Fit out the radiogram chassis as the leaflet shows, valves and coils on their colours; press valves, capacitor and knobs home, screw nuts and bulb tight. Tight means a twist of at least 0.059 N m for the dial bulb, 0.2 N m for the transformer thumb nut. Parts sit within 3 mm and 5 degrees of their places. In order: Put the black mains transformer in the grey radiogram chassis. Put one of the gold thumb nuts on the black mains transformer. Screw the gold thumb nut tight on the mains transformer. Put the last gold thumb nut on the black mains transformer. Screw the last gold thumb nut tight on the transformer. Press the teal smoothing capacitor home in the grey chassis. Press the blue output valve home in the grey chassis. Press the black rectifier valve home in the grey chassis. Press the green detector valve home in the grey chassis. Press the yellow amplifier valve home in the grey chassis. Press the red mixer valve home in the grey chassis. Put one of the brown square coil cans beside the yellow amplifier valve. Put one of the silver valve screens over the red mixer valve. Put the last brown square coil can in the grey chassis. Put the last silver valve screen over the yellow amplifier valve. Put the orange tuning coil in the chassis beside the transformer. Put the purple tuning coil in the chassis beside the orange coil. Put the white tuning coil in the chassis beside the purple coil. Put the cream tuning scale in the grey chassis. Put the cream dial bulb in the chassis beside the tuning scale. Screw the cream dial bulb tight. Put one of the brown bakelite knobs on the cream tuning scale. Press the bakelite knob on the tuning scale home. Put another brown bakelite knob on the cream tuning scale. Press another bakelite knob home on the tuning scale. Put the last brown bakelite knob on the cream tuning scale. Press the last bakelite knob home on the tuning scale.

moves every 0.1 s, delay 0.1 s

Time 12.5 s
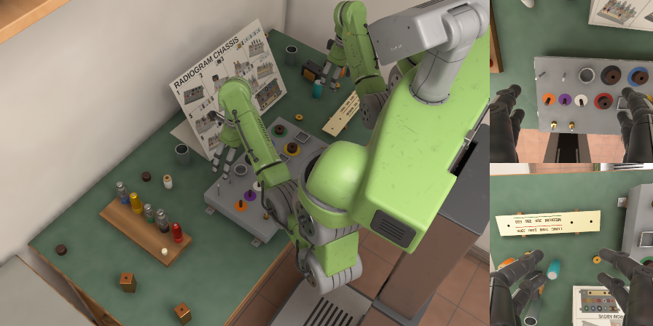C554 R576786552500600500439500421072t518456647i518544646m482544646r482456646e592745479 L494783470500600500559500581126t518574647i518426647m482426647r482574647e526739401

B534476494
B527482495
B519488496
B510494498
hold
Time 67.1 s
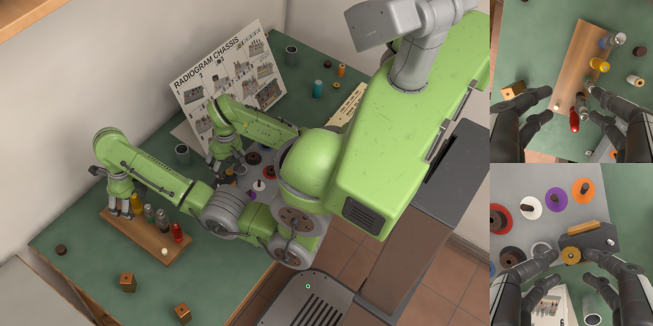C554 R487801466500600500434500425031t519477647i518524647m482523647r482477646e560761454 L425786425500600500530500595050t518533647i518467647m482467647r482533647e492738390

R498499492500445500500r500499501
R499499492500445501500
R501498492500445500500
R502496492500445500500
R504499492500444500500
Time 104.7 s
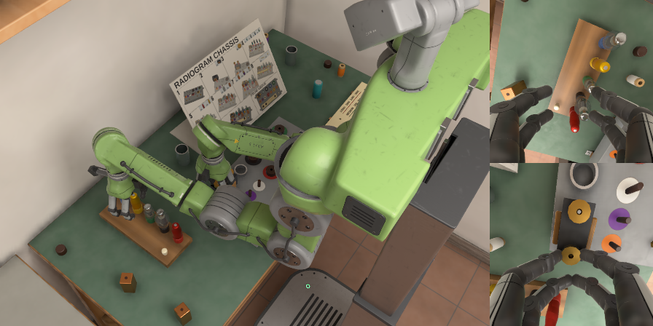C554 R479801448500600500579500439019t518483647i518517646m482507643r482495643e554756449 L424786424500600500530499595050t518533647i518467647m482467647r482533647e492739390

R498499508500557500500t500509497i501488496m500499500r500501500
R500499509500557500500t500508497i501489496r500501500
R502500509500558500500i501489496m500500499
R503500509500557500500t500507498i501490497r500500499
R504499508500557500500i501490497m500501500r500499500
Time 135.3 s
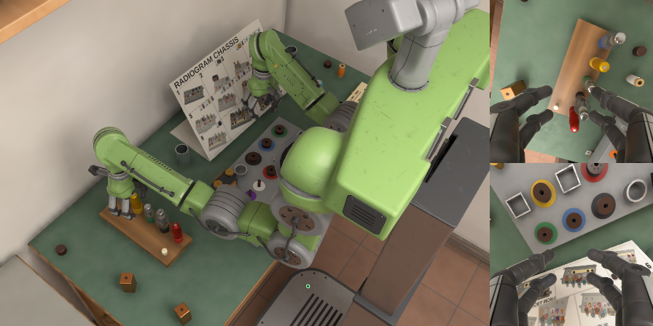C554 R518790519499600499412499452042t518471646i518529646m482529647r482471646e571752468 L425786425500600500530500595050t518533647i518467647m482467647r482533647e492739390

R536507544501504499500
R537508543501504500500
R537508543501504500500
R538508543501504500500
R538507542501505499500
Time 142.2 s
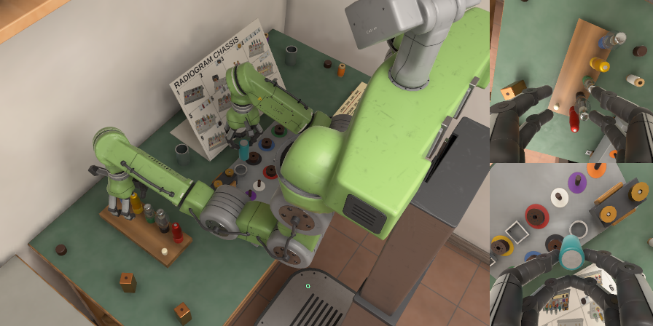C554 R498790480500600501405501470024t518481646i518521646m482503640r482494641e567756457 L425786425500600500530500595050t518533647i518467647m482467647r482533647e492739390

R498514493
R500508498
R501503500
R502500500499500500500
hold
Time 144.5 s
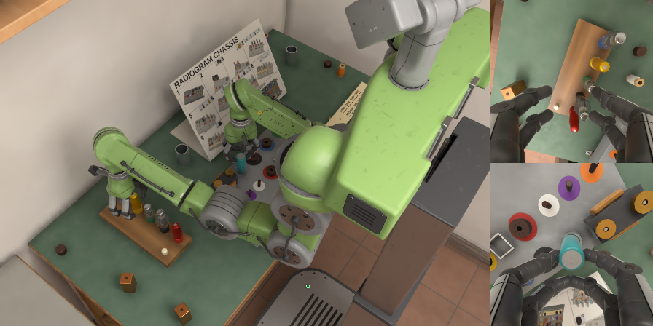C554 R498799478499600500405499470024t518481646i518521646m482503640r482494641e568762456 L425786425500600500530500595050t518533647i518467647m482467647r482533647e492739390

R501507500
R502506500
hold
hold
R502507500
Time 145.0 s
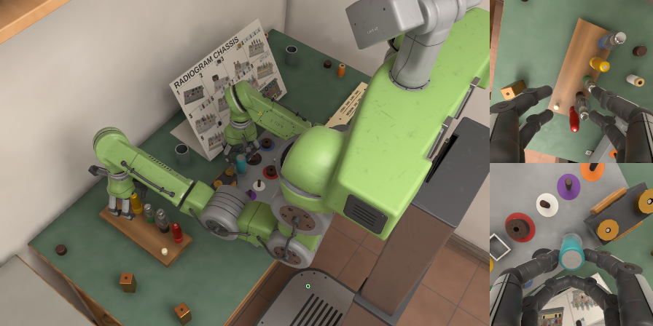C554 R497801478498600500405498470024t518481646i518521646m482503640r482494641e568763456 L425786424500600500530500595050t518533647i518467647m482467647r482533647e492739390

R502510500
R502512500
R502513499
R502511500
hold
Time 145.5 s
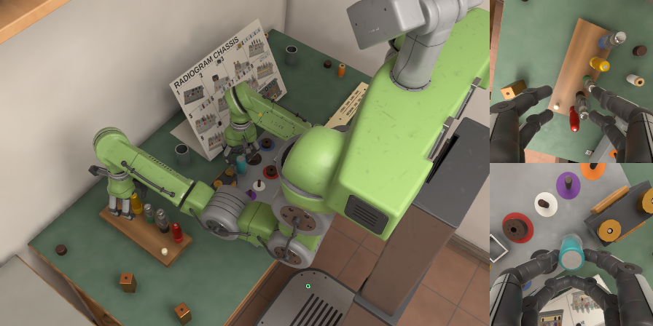C554 R497802478498600500405498469024t518481645i518521646m482503640r482494641e568764456 L425786424500600500530500595050t518533647i518467647m482467647r482533647e492739390

hold
R502506500
R502502500
R502500500
R502498499
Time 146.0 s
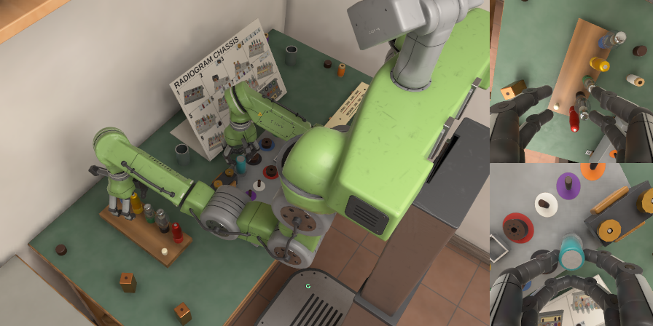C554 R497802478499600499405499470024t519481645i518521646m482503640r482494641e568764456 L425786425500600500530500595050t518533647i518467647m482467647r482533647e492739390

R502497499
hold
hold
R502499500t500528486i500460478m500476484r500525484 L499500509500492500500t500497500i500503500m500503500r500497500
Rt500510497i500485495m500491496r500509496 L495501518500485500500t500495500i500505500m500505500r500495500
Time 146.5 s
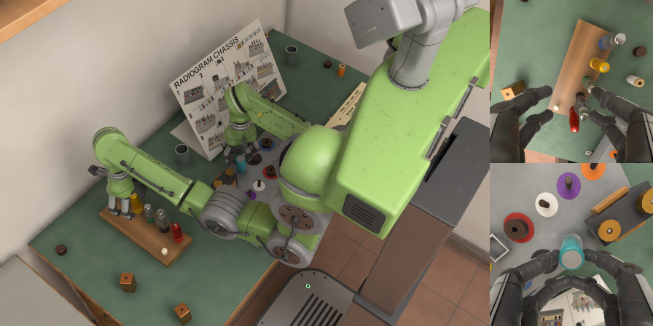C554 R497802478499600500405499470024t518481646i518521646m482504640r482494641e569764456 L424786425500600500530500596050t518533647i518467647m482467647r482533647e491739391

Rt500499500i500500501m500500501r500500501 L493502523500481500500t500495500i500505500m500505500r500495500
R501499500t500499500i500501500m500501500r500499500 L493502524500481500500t500496499i500506499m500506499r500494499
Rt500499499m500501499r500499499 L494502524500480501500t500487497i500518495m500518495r500482495
Rt500498499i500501499m500501499r500499499 L494502523500480501500t500497499i500504499m500504499r500496499
Rt500495500i500504500m500508501r500493501 L494502523500481501500t500502501i500496501m500496501r500504501
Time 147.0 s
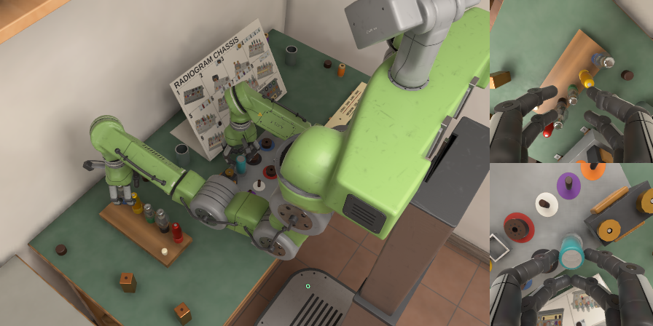C554 R497802478499600500405499470030t518478646i518523647m482506642r482492642e569764456 L421787435501600500500500600030t518524646i518477645m482477645r482523645e486738397

R502496500t500491501i500508500m500517504r500485504 L493501523500481501500
R502477501t500494501i500506500m500518504r500484504 L493502523500481501500t500503501
R502457504500501500500t500499500i500502500m500514503r500488503 L493502523501481501500
R504450513500503500500t500501500m500508502r500493501 L494502522501481501500
R508456525499504500500m500505501r500496501 L495503520501482501500
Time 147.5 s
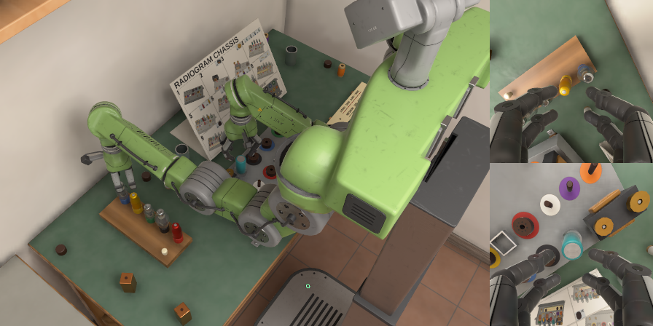C554 R498791479498600500404498470043t518471646i518530647m482525646r482475646e567755457 L416789449500600499463501593036t518526647i518474646m482474646r482526646e479734406

R513472538499505499500 L496509516500486501500
R516488547500507499500 L497516513500490501500
R519500552501508499500r500499500 L498519507501494500500
R522505554501508500500 L500515503501497500500
R528508551501508500500 L501509499
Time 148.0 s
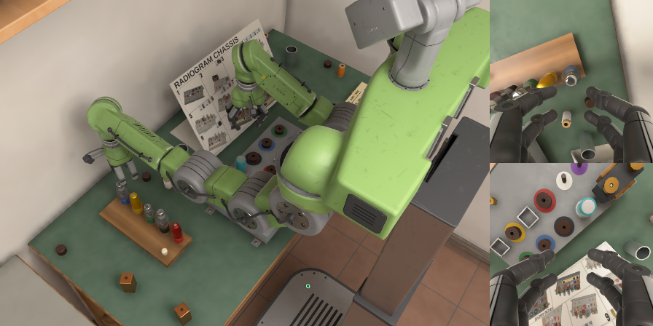C554 R505782501499600499402499481042t518471646i518529647m482529646r482472647e567747465 L413796455501600499445501584036t518526647i518474646m482474646r482526646e476733410

R534508547501509500500
R541508542501509499500
R545508538501509499500
R545508533501508499500
R541508529501507499500
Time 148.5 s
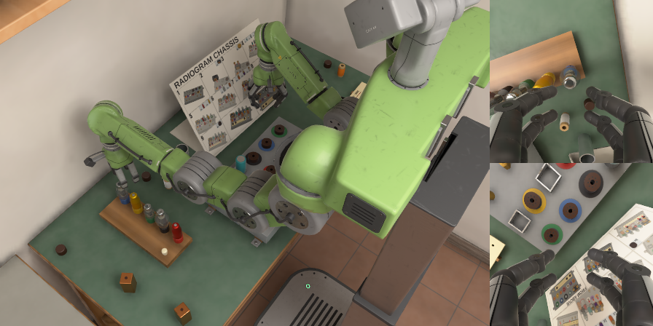C554 R521786522499600500400499495042t518471646i518529647m482529646r482471647e571750470 L414797455500600500445500584036t518526647i518474646m482474646r482526646e476734410

R533512523501505499500
R524516516501504500500
R514517508
R507514503
R502508500
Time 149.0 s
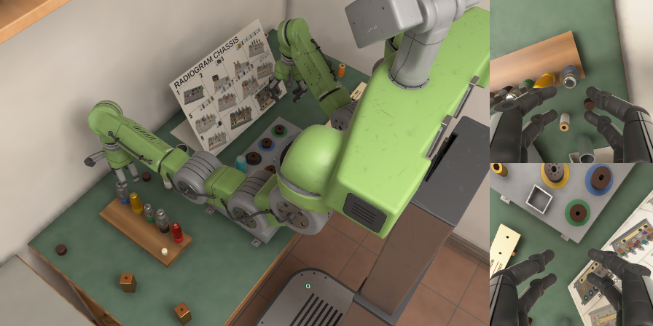C554 R536794533499600500400499504042t518471646i518529647m482529646r482471647e576755472 L413797455500600500445500584036t518526647i518474646m482474646r482526646e476734410

hold
Re501477497 L501499499
Re501476497
Re501476497
Re501476497
Re501476497 L500499498
R500499498
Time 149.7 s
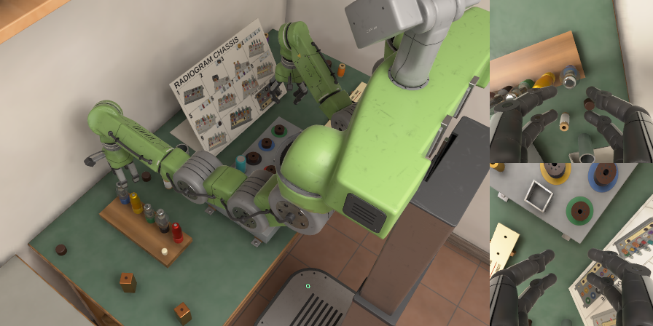C554 R536795533500600500400500504042t518471646i518529647m482529646r482471647e576756471 L413797456500600500445500584036t518526647i518474646m482474646r482526646e476734410

Re501476497
Re501476497 L501499498
Re501476497
Re501476497
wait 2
L501508497
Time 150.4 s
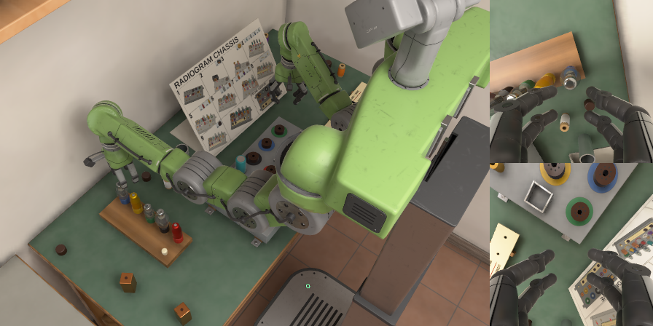C554 R536795533500600500400500504042t518471646i518529647m482529646r482471647e576756471 L413797455500600500445500584036t518526647i518474646m482474646r482526646e476734410

L500516495500500501500
L500518495
L501512498
L501506499
hold
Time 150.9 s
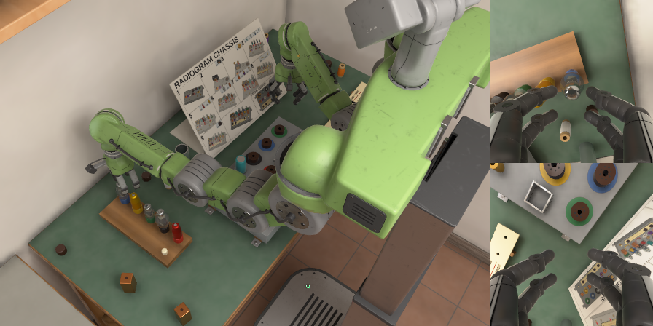C554 R536795533500600500400500504042t518471646i518529647m482529646r482471647e576756471 L413804454500600499445500584036t518526647i518474646m482474646r482526646e476736409

L501499499
hold
Lt500497500i500502500m500502500r500498500
Lt500495500i500504500m500504500r500496500
Lt500495500
Lt500495500i500504500m500504500r500496500
Lt500495500i500504500m500504500r500496500
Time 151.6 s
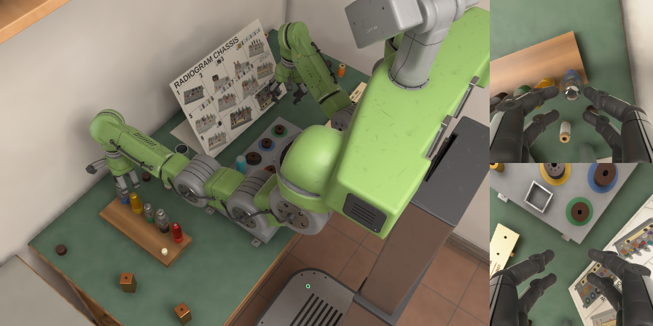C554 R536795533500600500400500504042t518471646i518529647m482529646r482471647e576756471 L413804454499600500445500584028t518521647i518477646m482477646r482523646e476736409

Lt500495500i500504500m500504500r500496500
Lt500495500i500504500m500504500r500496500
Lt500499500i500501500m500504500r500496500
Lt500501500i500499500m500504500r500496500
Lm500504501r500496501
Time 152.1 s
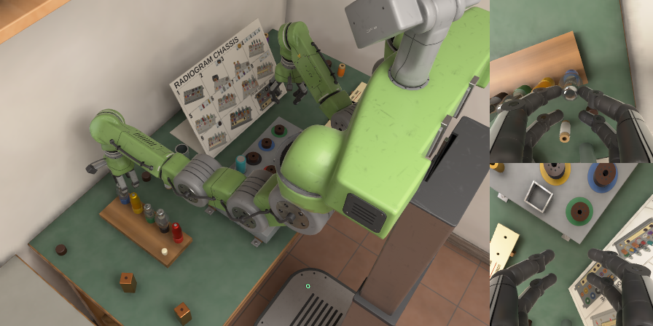C554 R536795533500600500400500504042t518471646i518529647m482529646r482471647e576756471 L413804454499600500445500584021t518517647i518480647m482483646r482517646e476736409

Lm500504501r500496501
Lm500505500r500495500
Lt500493497i500509497m500509496r500491496
Lt500478490i500529487m500527485r500473485
Lt500468482i500543474m500539472r500461472
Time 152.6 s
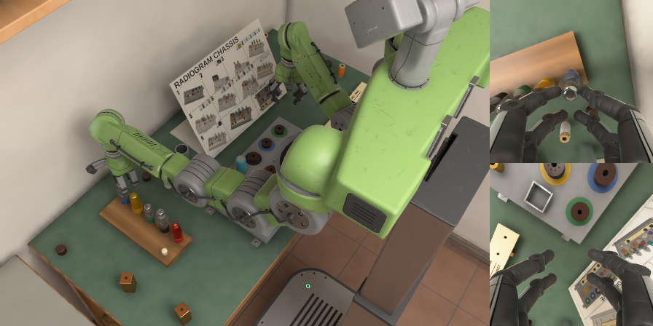C554 R536795533500600500400500504042t518471646i518529647m482529646r482471647e576756471 L413804454499600500445500584020t518516646i518480646m482490646r482510646e476736409

Lt500466479i500547468m500538470r500462470
L501496499
L503481500
L505465501
L513461504
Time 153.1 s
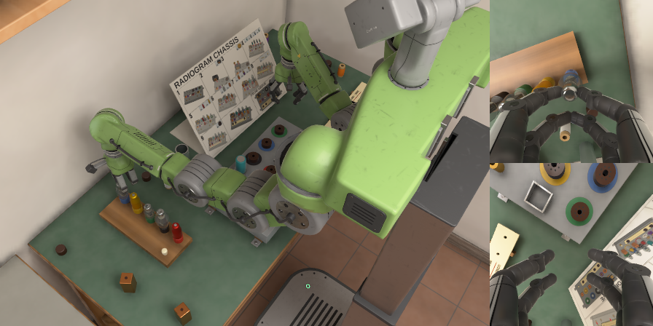C554 R536795533500600500400500504042t518471646i518529647m482529646r482471647e576756471 L413800454499600500445500584015t518513645i518482645m482495643r482505643e477735409

L523466507
L534474511
L542479513
L549484512
L552485509
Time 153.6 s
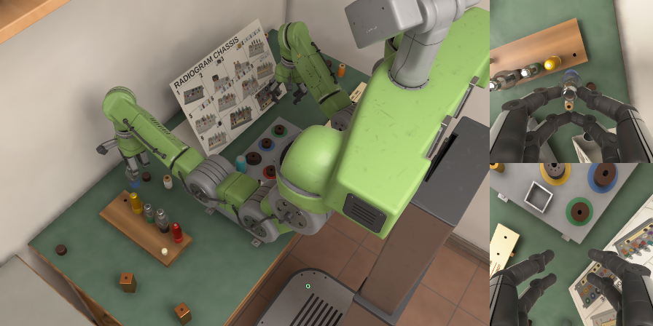C554 R536795533500600500400500504042t518471646i518529647m482529646r482471647e576756471 L428785460499600500445499584015t518513645i518482645m482495643r482505643e488738409

L549487505
L543491503
L535502501
L526511501
L516515500
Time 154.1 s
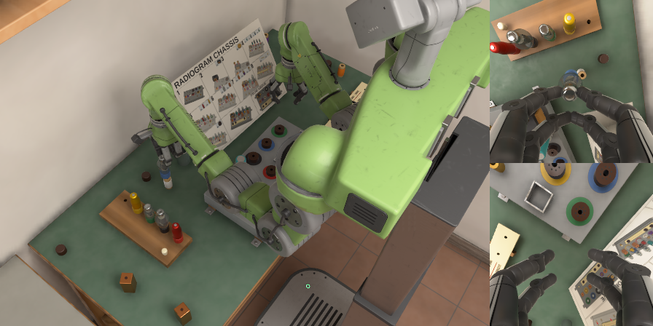C554 R536795533500600500400500504042t518471646i518529647m482529646r482471647e576756471 L449783463499600500445499584015t518513645i518482645m482495643r482505643e500742407

L507514500
L502508499
hold
hold
L501500498
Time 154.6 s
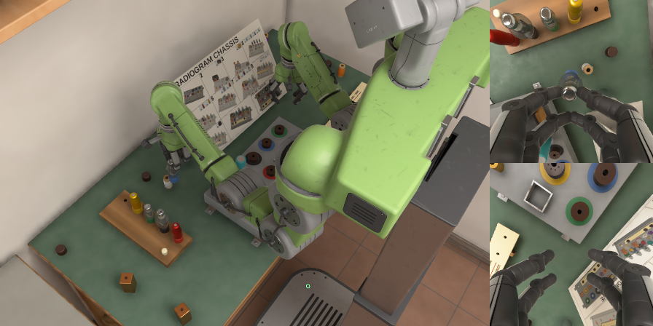C554 R536795533500600500400500504042t518471646i518529647m482529646r482471647e576756471 L452787463499600500445500584015t518513645i518482645m482495643r482505643e501744406

hold
B499494500
B497482500
B495469500
R505501503 B493457500
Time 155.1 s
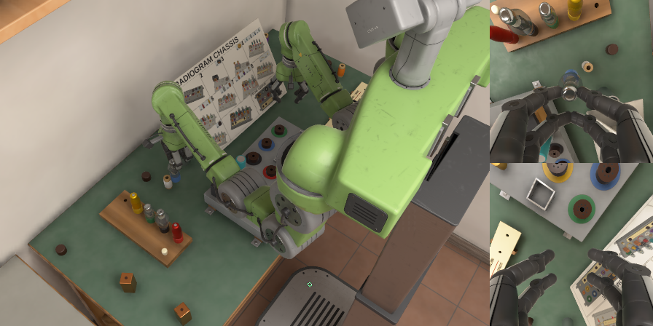C554 R539795536500600501400500504042t518471646i518529647m482529646r482471647e581756476 L455788466500600500445500584015t518513645i518482645m482495643r482505643e505745410

R507502505499501500500 L507497505 B492449500
R505501503 B491444500
B491444500
B492448500
B493455500
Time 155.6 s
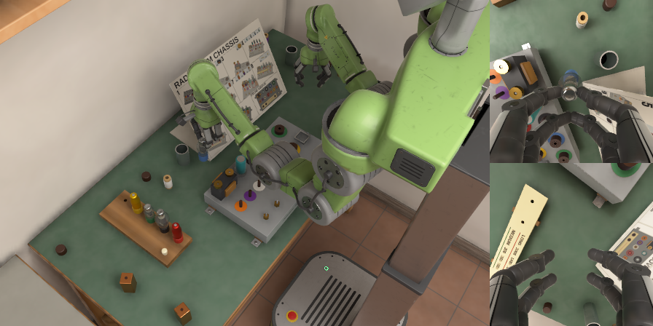C554 R561795557500600500400500505042t518471646i518529647m482529646r482471647e600756495 L477787487499600499445500584015t518513645i518482645m482495643r482505643e525744430

B495465500
B496477500
B498489500
hold
hold
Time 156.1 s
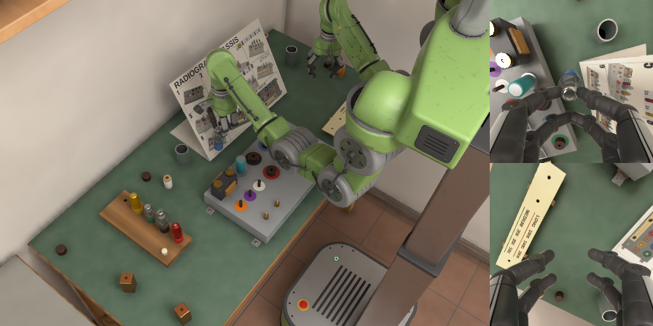C554 R568795564500600500400500505042t518471646i518529647m482529646r482471647e608755502 L484787494499600499445500584015t518513645i518482645m482495643r482505643e533744437

hold
hold
hold
L521494505
L539490508
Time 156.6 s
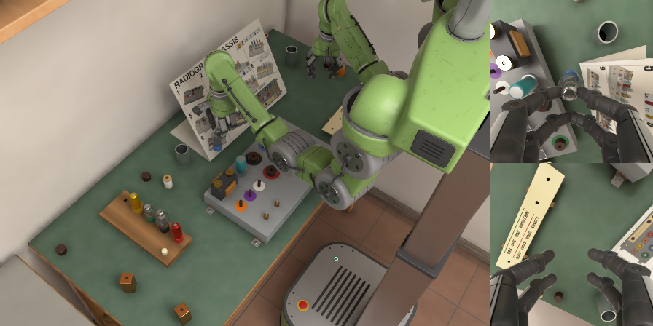C554 R568795564500600500400500505042t518471646i518529647m482529646r482471647e608756502 L486787494500600500445500584015t518513645i518482645m482495643r482505643e534745437

L549488509
L549488509
L548488510
L546489510t500468481i500547468
L542491509
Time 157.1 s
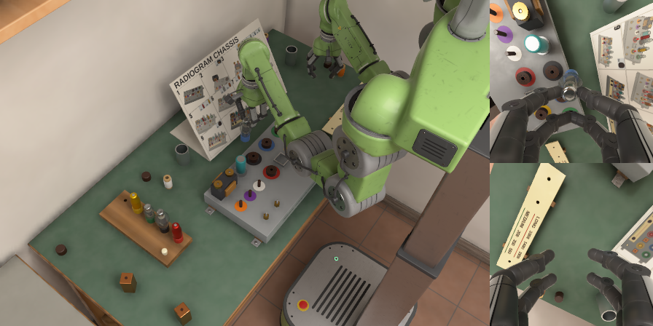C554 R568795564500600500400500505042t518471646i518529647m482529646r482471647e608756502 L510781500499600500445499584015t518513645i518482645m482495643r482505643e545744436

L536493507
L528500506
L520508503
L512513501
L505511500
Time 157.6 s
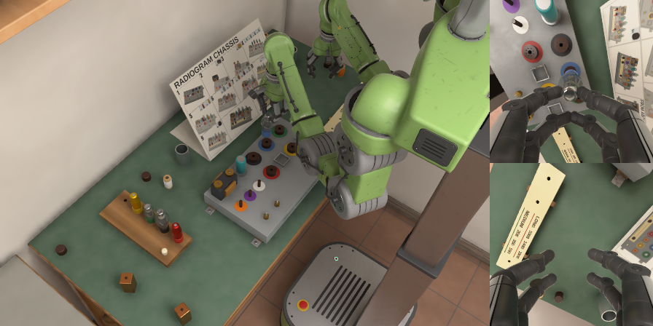C554 R568795564500600500400500505042t518471646i518529647m482529646r482471647e608756502 L523783504499600499445500584015t519513645i518482645m482495643r482505643e550746436

L502507499
hold
Le501478495
hold
hold
L498501498499501500500
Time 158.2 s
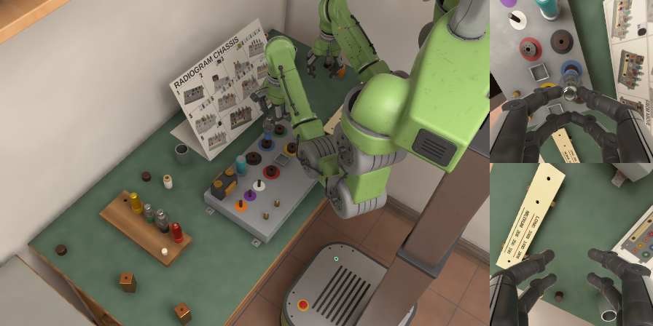C554 R568795564500600500400500505042t518471646i518529647m482529646r482471647e608756502 L524784504499600500445500584015t519513645i518482645m482495643r482505643e550747436

L497504498499501499500
L497507498
L498508499
L499507499
L500505499
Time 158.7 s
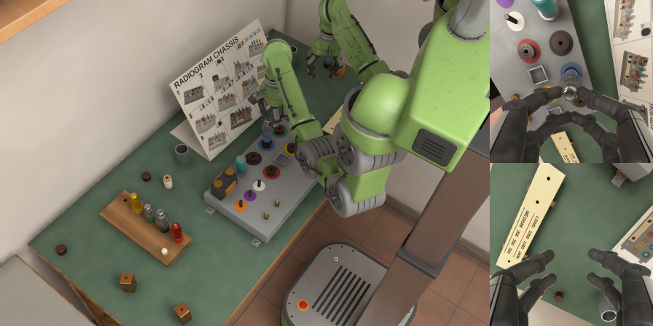C554 R568795564500600500400500505042t518471646i518529647m482529646r482471647e608756502 L523788504500600498446502584015t519513645i518482645m482495643r482505643e549749436

L501505498
L501506498
R500499498 L500505498
hold
hold
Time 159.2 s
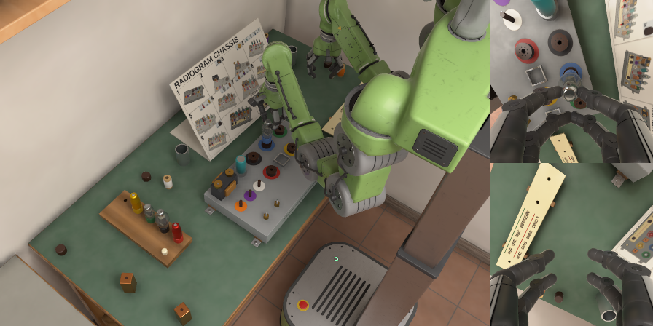C554 R568795564500600500400500505042t518471646i518529647m482529646r482471647e608756502 L523790504500600499446501584015t519513645i518482645m482495643r482505643e550750436

hold
L500507498
L501511498
L501513498
L501514497
L500514497t500467480i500546470
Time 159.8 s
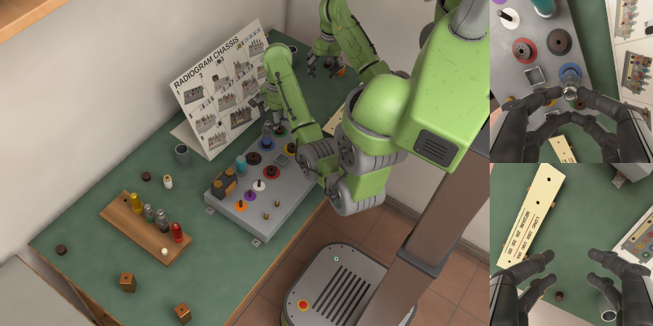C554 R568795564500600500400500505042t518471646i518529647m482529646r482471647e608756502 L523792504500600499446501584015t519513645i518482645m482495643r482505643e550751436

hold
hold
hold
L500505498
L500501497
L500499498
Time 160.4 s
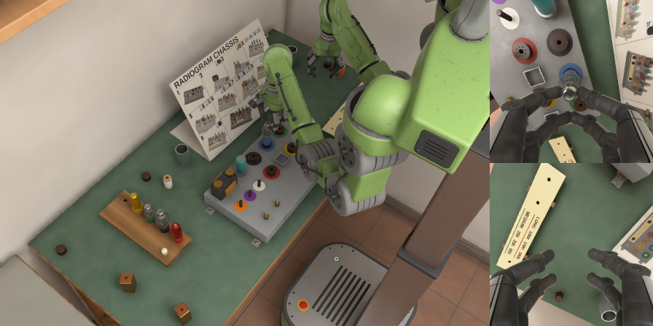C554 R568795564500600500400500505042t518471646i518529647m482529646r482471647e608756502 L523792504500600498446501584015t519513645i518482645m482495643r482505643e550751436

L500497498
hold
L500497498
hold
hold
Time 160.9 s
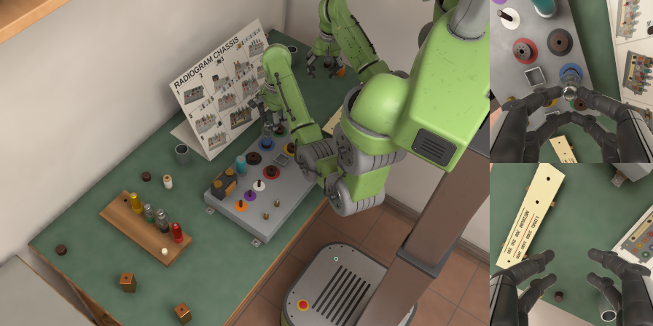C554 R568795564500600500400500505042t518471646i518529647m482529646r482471647e608756502 L523792504501600499446502584015t519513645i518482645m482495643r482505643e550751436

L501498498t500474486i500537479m500530480r500470480
Lt500491496i500514495m500511494r500489494
Lt500501500i500500501m500500501r500500501
L501498497t500501500i500499500m500499500r500501500
Lt500501500i500499500m500499500r500501500
Lt500501499i500498499m500499499r500501499
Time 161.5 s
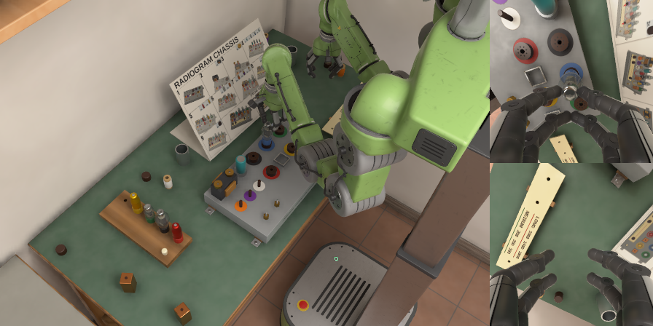C554 R568795564500600500400500505042t518471646i518529647m482529646r482471647e608756502 L523791503500600499446501584020t519516646i518480646m482493644r482507644e550751435

Lt500505499i500495499m500493500r500507500
L500496498t500511500i500491500m500484502r500516502
L499477497t500509501i500493501m500484503r500516503
L497456495t500504501i500497501m500488502r500512502
L489449488i500501501
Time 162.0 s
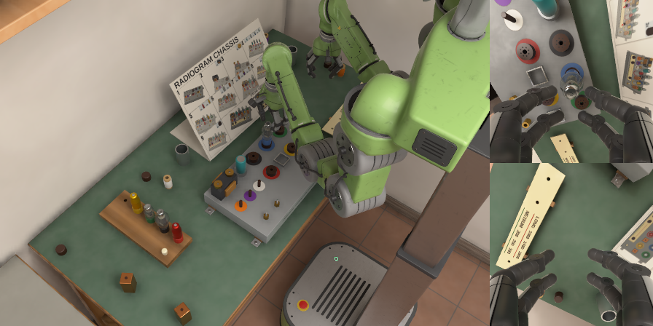C554 R568795564500600500400500505042t518471646i518529647m482529646r482471647e608755502 L523785503500600499446501584038t519526646i518472646m482478646r482522646e549745435

L479456478i500502500
L469473469
L462490463m500499500r500501500
L458503459
L456508458
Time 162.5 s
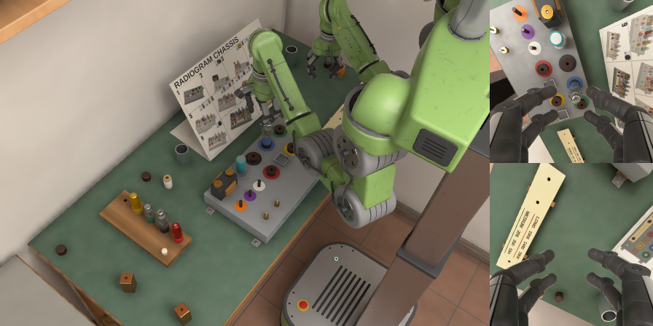C554 R568795564500600500400500505042t518471646i518529647m482529646r482471647e608756502 L509771490501600499446501584037t519526646i518473646m482474646r482526646e546735427

L457511458
L457511458
L458511459500500501500
L458511459
L457511459
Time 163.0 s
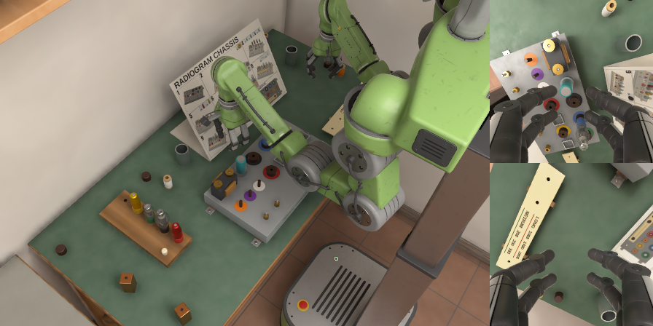C554 R568795564500600500400500505042t518471646i518529647m482529646r482471647e608756502 L490776471501600499446501584037t519526646i518473646m482474646r482526646e542738421

L457511459
L457511459
L458511459
L458510459
L458510459
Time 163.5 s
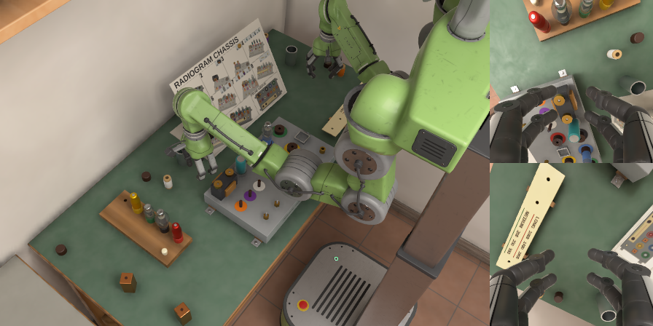C554 R568795564500600500400500505042t518471646i518529647m482529646r482471647e608756502 L466782448501600499446501584037t519526646i518473646m482474646r482526646e531740415

L460510462
L465511466
L473516474501499502500
L481521481
L490521490500500501500
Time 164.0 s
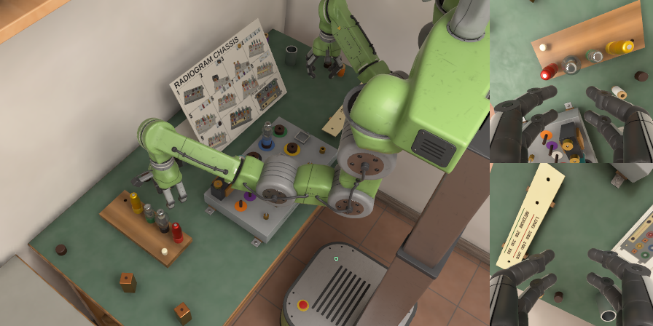C554 R568795564500600500400500505042t518471646i518529647m482529646r482471647e608756502 L448790431501600500445500584037t519526646i518473646m482474646r482526646e521741411

L497516496
L501509500
hold
hold
L501499500
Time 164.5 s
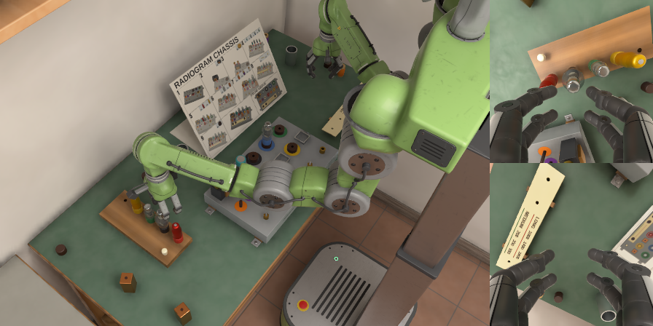C554 R568795564500600500400500505042t518471646i518529647m482529646r482471647e608756502 L446795429500600500446500584037t519526646i518473646m482474646r482526646e521743411

hold
hold
hold
L501499501
hold
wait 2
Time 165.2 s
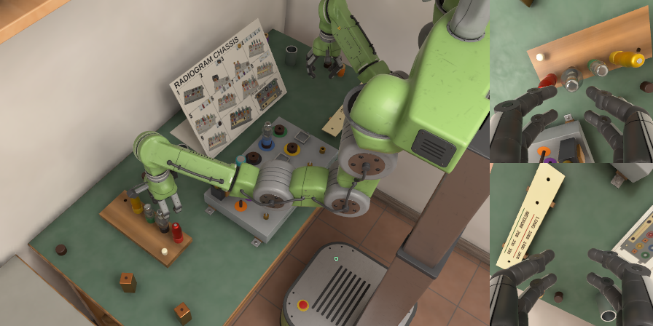C554 R568795564500600500400500505042t518471646i518529647m482529646r482471647e608756502 L446795429500600500446500584037t519526646i518473646m482474646r482526646e521743411

L501507501
L501515502
L501517501501499500500
L501511500
L501506499
hold
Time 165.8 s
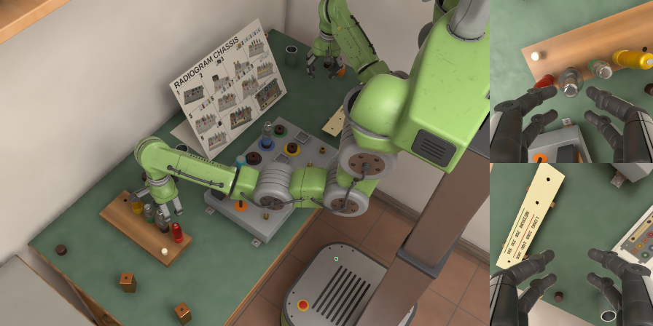C554 R568795564500600500400500505042t518471646i518529647m482529646r482471647e608756502 L446801430500600501445500583037t519526646i518473646m482474646r482526646e521746411

hold
hold
L501499499t500495500i500505500m500505500r500495500
L500499498
Lt500495500i500505500r500495500
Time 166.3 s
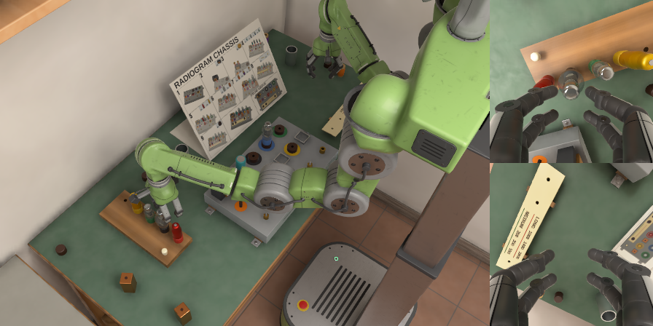C554 R568795564500600500400500505042t518471646i518529647m482529646r482471647e608756502 L446802430500600501445500583029t519522646i518477646m482477646r482523646e521746411

Lt500495500i500505500m500505500r500495500
L501499499t500495500i500505500m500505500r500495500
Lt500495500i500505500m500505500r500495500
Lt499500500i500502500m500505500r500495500
Lt500501500i500500499m500505500r500495500
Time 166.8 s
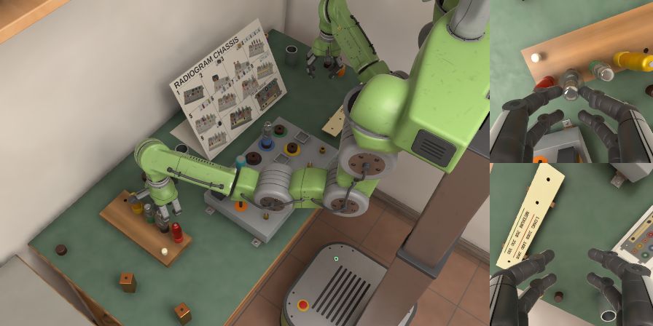C554 R568795564500600500400500505042t518471646i518529647m482529646r482471647e608756502 L446802429500600501445500583020t519517647i518481647m482483646r482517646e521746411

Lm500505500r500495500
Lm500505500r500495500
Lt500492497i500510497m500509496r500491496
Lt500479490i500529487m500526485r500474485
Lt500468482i500544473m500538472r500462472
